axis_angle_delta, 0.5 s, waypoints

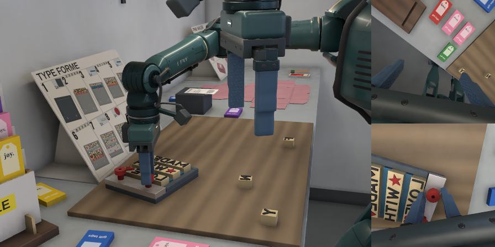R 529 -37 65, 0 1 -100, 4 100 1, 32. L 353 270 288, 0 0 -100, 18 -98 0, 110. Base. Camera 407 775 430, 5 -95 -30, -100 -4 -3

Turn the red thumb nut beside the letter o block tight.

right position: 0.0 0.0 0.0; rotation: 0.00 0.00 1.00 29.6; gripper: 1.5
left position: 0.0 0.0 0.0
base: 0.0 0.0 0.0
